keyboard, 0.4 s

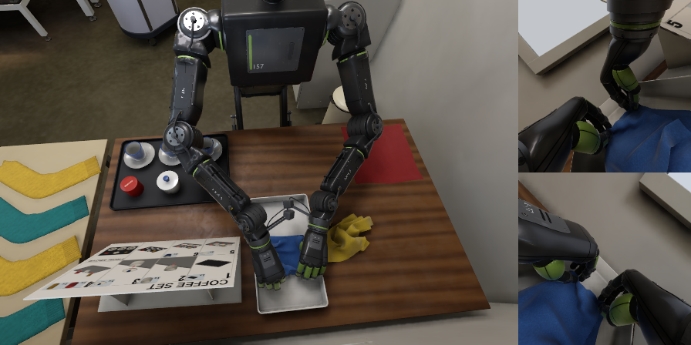R 55 772 39, 9 97 -20, 37 -22 -90, 0, tips 15 43 123, 20 57 125, 4 57 124, -13 53 122, -28 55 109. L 131 772 50, -15 84 -52, 21 54 82, 0, tips 16 -42 123, 21 -57 125, 4 -55 125, -13 -52 122, -28 -53 109. Base. Camera 802, 1 90 44, 100 -1 0

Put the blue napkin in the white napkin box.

R> s1 z7 thumb -1 -17 4 index 1 7 2 middle 0 4 2 ring 0 6 0 little 0 7 0 L> f1 s1 z9 thumb -1 15 3 index 1 -8 2 middle 0 -5 1 ring 0 -6 0 little 0 -6 0
